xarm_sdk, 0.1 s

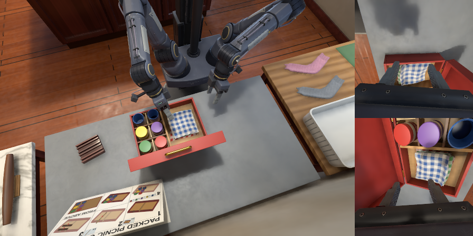R 434 -294 1003, 43 27 -86, -90 0 -44, 60. L 400 -67 965, 22 -23 -95, 97 0 23, 62. Base. Camera 758 -345 1730, -36 10 -93, 30 95 -2
right.set_servo_cartesian([433.8, -294.2, 1003.1, -152.8, 13.9, -82.7])
right.set_gripper_position(464)
left.set_servo_cartesian([399.6, -67.2, 965.4, 166.6, 13.1, 87.1])
left.set_gripper_position(476)
base.move(0.0, 0.0, 0.0)

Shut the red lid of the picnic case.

right.set_servo_cartesian([455.7, -296.8, 1025.1, -151.7, 15.7, -81.5])
left.set_servo_cartesian([407.4, -44.8, 972.8, 168.5, 13.9, 87.1])
left.set_gripper_position(618)
base.move(0.0, 0.1, 0.0)
